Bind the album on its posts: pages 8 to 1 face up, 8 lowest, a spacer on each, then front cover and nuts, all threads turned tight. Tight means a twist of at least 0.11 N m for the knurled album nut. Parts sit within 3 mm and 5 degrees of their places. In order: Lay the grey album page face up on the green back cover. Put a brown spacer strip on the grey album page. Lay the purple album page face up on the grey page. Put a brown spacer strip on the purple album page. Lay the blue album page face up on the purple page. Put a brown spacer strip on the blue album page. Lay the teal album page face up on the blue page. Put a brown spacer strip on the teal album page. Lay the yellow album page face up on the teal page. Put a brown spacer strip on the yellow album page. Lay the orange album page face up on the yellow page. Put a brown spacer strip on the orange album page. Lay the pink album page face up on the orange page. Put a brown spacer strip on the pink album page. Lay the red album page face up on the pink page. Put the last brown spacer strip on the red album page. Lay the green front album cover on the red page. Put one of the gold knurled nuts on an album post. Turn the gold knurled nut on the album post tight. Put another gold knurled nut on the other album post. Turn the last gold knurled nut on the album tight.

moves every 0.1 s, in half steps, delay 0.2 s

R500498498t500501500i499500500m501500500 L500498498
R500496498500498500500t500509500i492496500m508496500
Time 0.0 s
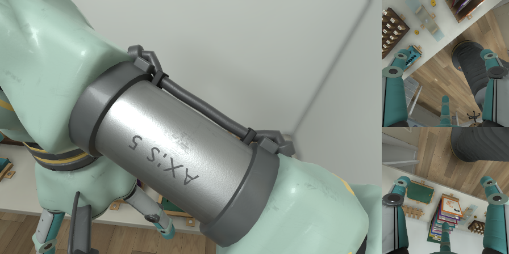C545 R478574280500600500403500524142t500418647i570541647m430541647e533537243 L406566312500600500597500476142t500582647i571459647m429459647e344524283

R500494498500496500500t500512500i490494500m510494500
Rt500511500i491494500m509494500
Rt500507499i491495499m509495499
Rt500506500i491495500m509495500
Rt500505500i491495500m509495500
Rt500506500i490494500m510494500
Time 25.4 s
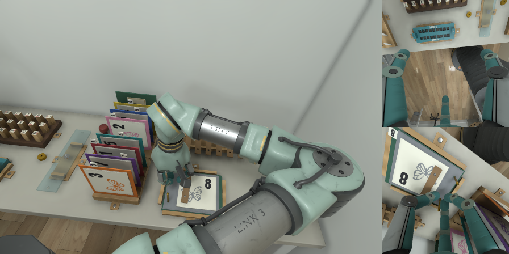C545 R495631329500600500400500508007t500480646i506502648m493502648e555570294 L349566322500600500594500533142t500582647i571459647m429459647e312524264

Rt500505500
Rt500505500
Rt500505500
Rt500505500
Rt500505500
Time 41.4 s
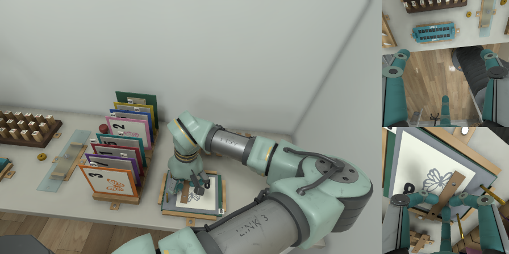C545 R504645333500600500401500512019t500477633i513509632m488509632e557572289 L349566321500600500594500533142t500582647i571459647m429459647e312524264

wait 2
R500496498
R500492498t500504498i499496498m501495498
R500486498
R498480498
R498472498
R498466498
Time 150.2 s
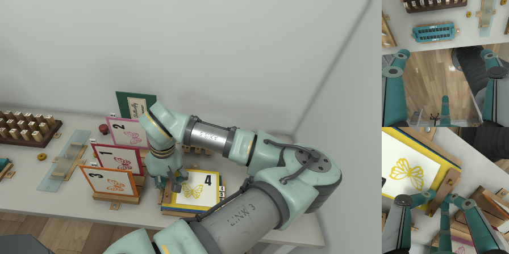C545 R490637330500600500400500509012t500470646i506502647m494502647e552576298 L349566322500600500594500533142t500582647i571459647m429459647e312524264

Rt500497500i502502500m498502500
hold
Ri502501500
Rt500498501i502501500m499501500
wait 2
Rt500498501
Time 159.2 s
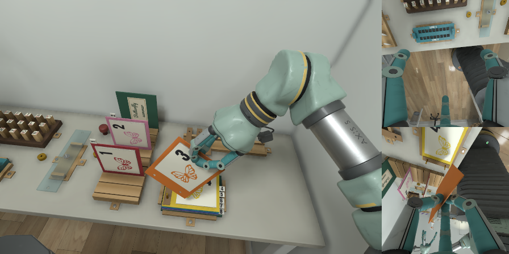C545 R512592318443582495475477406000t500488645i504503645m495503645e567564257 L349566322500600500594500533142t500582647i571459647m429459647e312524264

R531512521465530522500
R531512521465530522500
R531512521465530522500
R529514519465530522500
R527516517467530521500
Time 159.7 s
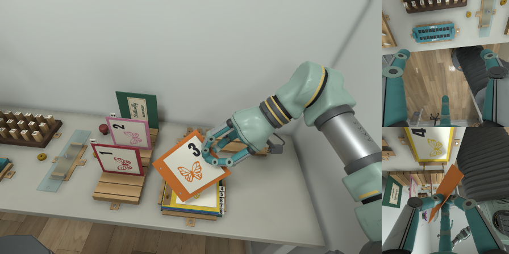C545 R518594323430570489463451421000t500488645i504503645m495503645e566564260 L349566322500600500594500533142t500582647i571459647m429459647e312524264

R525520513465530522500
R523526511465530522500
R518532507465530522500
R514538503465530522500
R510544500465530522500e502516502
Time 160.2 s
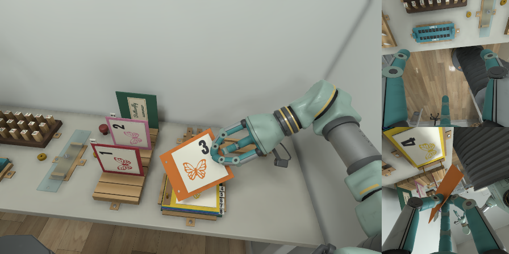C545 R522599326417555490458427446000t500488645i504503645m495503645e566564261 L349566322500600500594500533142t500582647i571459647m429459647e312524264

R508546498465530522500e500514502
R508548498467530521500
R508548498465530522500
R508550496465530522500
R506550496465530522500
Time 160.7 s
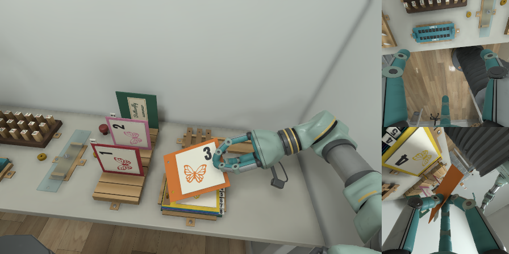C545 R524607326409541496462412471000t500488645i504503645m495503645e566566261 L349566322500600500594500533142t500582647i571459647m429459647e312524264

R506550496467530521500
R506550496469526519500
R506550498475522515500
R502542496482514509500
R500530498
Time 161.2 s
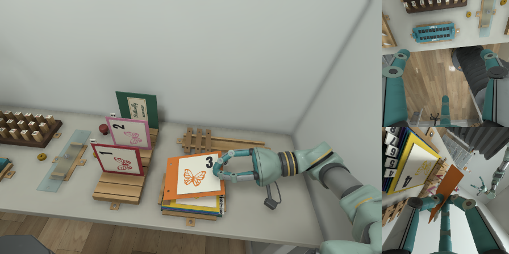C545 R525618326404527506473404499000t500488645i504503645m495503645e566568262 L349566322500600500594500533142t500582647i571459647m429459647e312524264

hold
R498504498500502500500
hold
R500498496
hold
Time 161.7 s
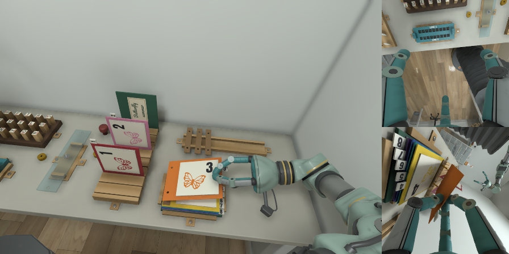C545 R525621327404526508474404502000t500488645i504503645m495503645e566568264 L349566322500600500594500533142t500582647i571459647m429459647e312524264

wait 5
R498496498
hold
R496496498
hold
hold
hold
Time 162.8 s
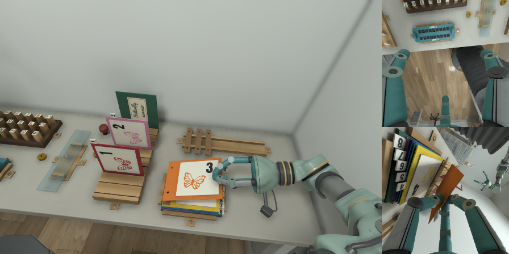C545 R525622327404526508474404502000t500488645i504503645m495503645e566568264 L349566322500600500594500533142t500582647i571459647m429459647e312524264

hold
R498498496
R496498494500502502500
R496502494
R496506496
R498510496500500500500
R498510498
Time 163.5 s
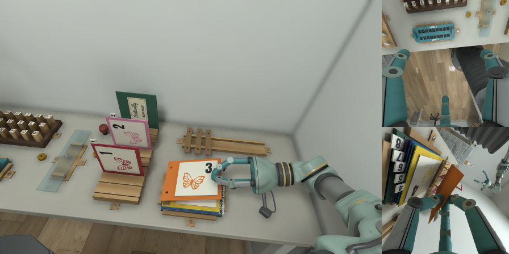C545 R525622326404526509475403502000t500488645i504503645m495503645e566568264 L349566322500600500594500533142t500582647i571459647m429459647e312524264

R500514498
R500516498
R500518498
R500518498
hold
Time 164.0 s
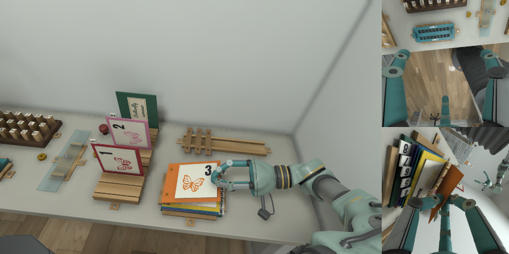C545 R525626326404526509475403502000t500488645i504503645m495503645e566569266 L349566322500600500594500533142t500582647i571459647m429459647e312524264

R500506496
hold
hold
hold
hold
Rt500494498i504502501m497502502
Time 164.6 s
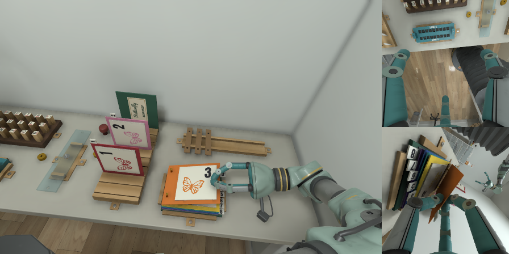C545 R525627326404526509474403502000t500488645i504503645m495503645e565569267 L349566322500600500594500533142t500582647i571459647m429459647e312524264

Rt500490497
Rt500491497
Rt500489497
Rt500484501
Rt500488503
Rt500495503
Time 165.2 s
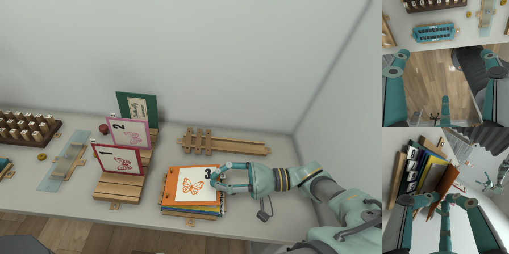C545 R525627326404526509474403502014t500475642i508505646m492505647e565569267 L349566322500600500594500533142t500582647i571459647m429459647e312524264

Rt500500502
hold
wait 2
R508498498500500492500
R518498497499500482500
R532498497499500468500e505492472
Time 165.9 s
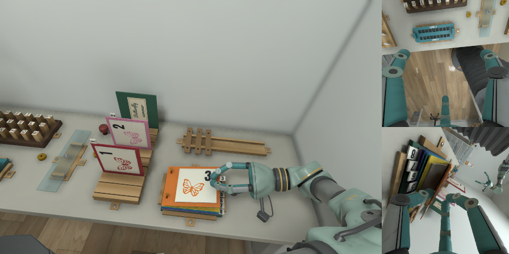C545 R525628326404526509474403502019t500466646i508505646m492505647e565569267 L349566322500600500594500533142t500582647i571459647m429459647e312524264

R540496496498500458500
R532488507496500452500
R519478517496500448500
R503470528496500446500t500499500
R494468538498500446500t500499501
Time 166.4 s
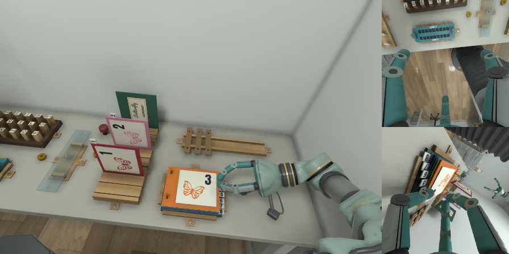C545 R531628326412547508453412504019t500466646i508505646m492505647e566566261 L349566321500600500594500533142t500582647i571459647m429459647e312524264

R486474553498502446500
R483484569498502448500t500499501
R478496583498502448500
R472504595498500448500
R468510601498500446500
